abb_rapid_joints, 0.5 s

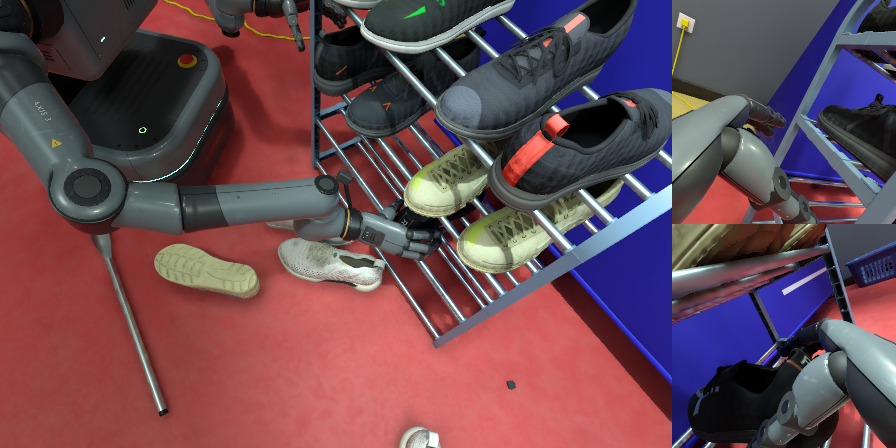R joints 53 49 -64 72 159 20 -14, 786 -180 259, 61 67 -41, 78 -59 19, 93, tips 17 -13 122, 28 96 125, 6 96 125, -17 96 121. L joints -17 50 -32 138 -48 -52 146, 479 177 370, 78 -50 -37, -60 -77 -23, 96, tips 17 13 122, 29 -106 123, 6 -107 125, -18 -107 121. Torso joints 11. Camera 677 -582 935, -7 46 -89, 97 25 5
T_ROB_R: MoveAbsJ [52.6,49.1,-63.6,71.8,158.8,20.3,-14.1], vmax, fine, tool0;
T_ROB_R: g_MoveTo 92.8;
T_ROB_R: Set_thumb [17.0,-12.9,121.9];
T_ROB_R: Set_index [28.1,96.4,124.7];
T_ROB_R: Set_middle [5.6,96.4,124.6];
T_ROB_R: Set_ring [-17.0,96.5,121.1];
T_ROB_L: MoveAbsJ [-17.3,49.6,-31.7,138.0,-48.2,-52.2,145.9], vmax, fine, tool0;
T_ROB_L: g_MoveTo 96.0;
T_ROB_L: Set_thumb [16.9,12.6,122.0];
T_ROB_L: Set_index [29.1,-106.0,123.5];
T_ROB_L: Set_middle [5.6,-106.9,124.6];
T_ROB_L: Set_ring [-18.0,-107.0,121.0];
Set_torso [11.0];

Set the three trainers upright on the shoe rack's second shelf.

T_ROB_R: MoveAbsJ [52.2,50.1,-63.5,72.9,158.8,20.4,-14.0], vmax, fine, tool0;
T_ROB_R: g_MoveTo 85.8;
T_ROB_R: Set_thumb [17.0,-4.7,123.9];
T_ROB_R: Set_index [28.5,97.5,125.1];
T_ROB_R: Set_middle [5.6,97.3,124.6];
T_ROB_R: Set_ring [-17.4,96.6,121.0];
